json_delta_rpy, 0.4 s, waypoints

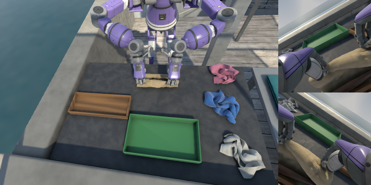R 591 -121 904, -4 9 -100, 100 0 -4, 0, tips 16 49 120, 21 55 125, 4 54 124, -12 52 122. L 590 34 894, -4 -12 -99, -100 0 4, 0, tips 16 -45 121, 22 -58 125, 4 -55 123, -13 -53 122. Base. Camera 1129 -38 1647, -52 -12 -85, -7 99 -11

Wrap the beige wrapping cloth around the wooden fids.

{"right": {"position": {"x": -20.2, "y": 0.3, "z": 17.3}, "rotation": {"roll": 0.0, "pitch": -3.1, "yaw": -0.1}, "thumb": {"thumb_x": 1.8, "thumb_y": 9.5, "thumb_z": -4.5}, "index": {"index_x": -1.1, "index_y": -10.5, "index_z": -4.3}, "middle": {"middle_x": 0.3, "middle_y": -4.1, "middle_z": -2.0}, "ring": {"ring_x": 0.0, "ring_y": 0.8, "ring_z": 0.0}}, "left": {"position": {"x": -17.1, "y": -0.1, "z": 14.1}, "rotation": {"roll": 0.2, "pitch": -3.0, "yaw": 0.0}, "thumb": {"thumb_x": 1.3, "thumb_y": -12.1, "thumb_z": -5.3}, "index": {"index_x": -1.8, "index_y": 13.0, "index_z": -5.3}, "middle": {"middle_x": 0.2, "middle_y": 2.1, "middle_z": -0.9}, "ring": {"ring_x": 0.0, "ring_y": 0.1, "ring_z": 0.0}}, "base": {"forward": 0.6, "left": 0.0, "turn_left": 0.0}}
